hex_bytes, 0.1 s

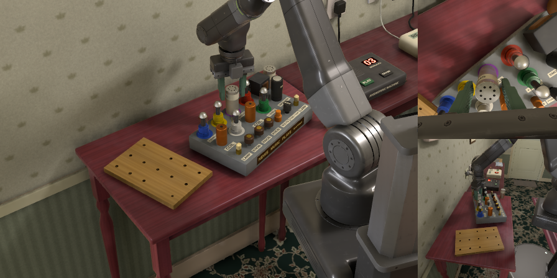R 30 1114 1573, -1 100 0, 96 1 29, 46. Camera 2025, -2 63 78, 100 3 0

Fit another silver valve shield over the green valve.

8178177547F47FC8018D0
